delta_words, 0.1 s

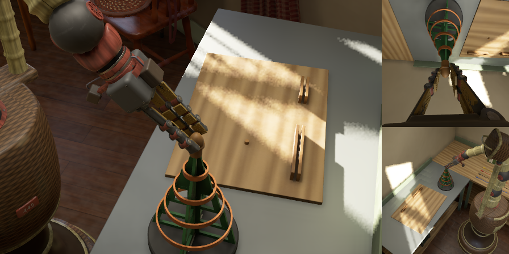R 7 648 647, 64 77 -8, 12 1 99, 28. Camera 963, 1 70 72, 100 -1 0

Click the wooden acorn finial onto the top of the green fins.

R right 1 up 1 tipaway 0 open 18
